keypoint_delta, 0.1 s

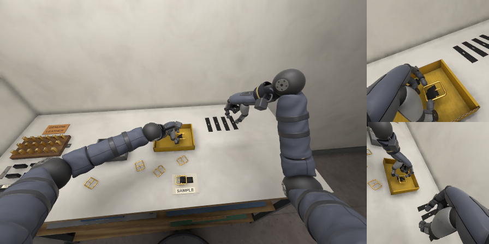R 198 399 406, 0 100 0, -71 0 70, 12, tips 15 27 124, 15 66 126, 7 43 74, -10 40 66, -21 39 60. L -25 585 458, 43 90 2, 1 2 -100, 21, tips 17 -22 107, 17 -70 109, 6 -45 63, -10 -43 56, -22 -42 50. Base. Head 0 46. Camera 620, 0 72 69, 100 0 0

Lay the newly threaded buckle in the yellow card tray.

R500500500t500499500i500501500m500501500r500500500l500500500 L514514501500499514501499484t500492497i502510496m500500500r500500500l500500500 B500500500
